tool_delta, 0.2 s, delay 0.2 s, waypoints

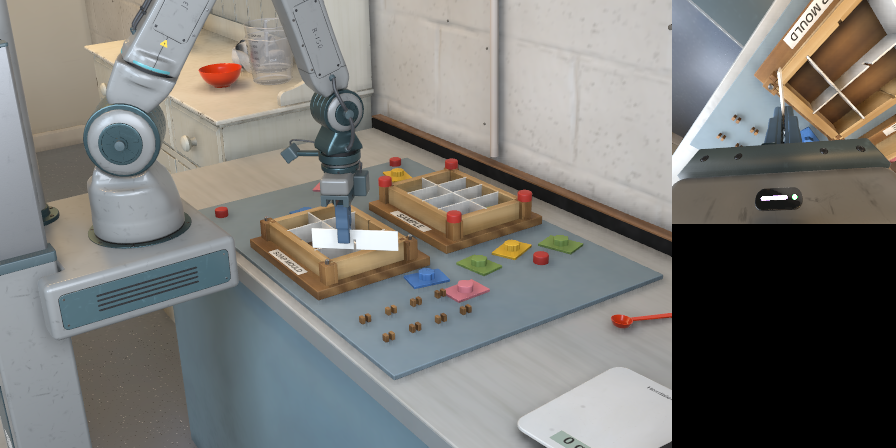R -19 631 1426, 1 100 -1, 22 0 98, 2. Base. Camera 742, -2 39 92, 100 5 0

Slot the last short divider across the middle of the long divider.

R523547495499500465498 B500500500
